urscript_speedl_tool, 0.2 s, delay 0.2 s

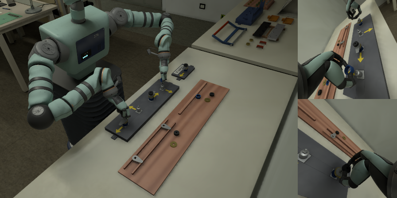R -146 733 746, 0 100 0, 66 -1 -75, 10, tips 15 23 91, 15 53 92, 5 37 53. L 42 731 1007, 0 100 0, -7 0 100, 12, tips 15 -22 91, 14 -55 92, 5 -38 52. Base. Camera 795, -3 65 76, 100 5 0

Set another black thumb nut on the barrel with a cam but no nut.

speedl(in_tool([0.000, 0.000, 0.000, 0.00, 0.00, 0.00]), a=5) # right
rq_move(255) # right
set_thumb([0.000, 0.000, 0.000]) # right
set_index([0.000, 0.000, 0.000]) # right
set_middle([0.000, 0.000, 0.000]) # right
speedl(in_tool([0.000, 0.000, 0.000, 0.00, 0.00, 0.00]), a=5) # left
rq_move(255) # left
set_thumb([0.000, 0.000, 0.000]) # left
set_index([0.000, 0.000, 0.000]) # left
set_middle([0.000, 0.000, 0.000]) # left
set_base([0.000, 0.000, 0.00])
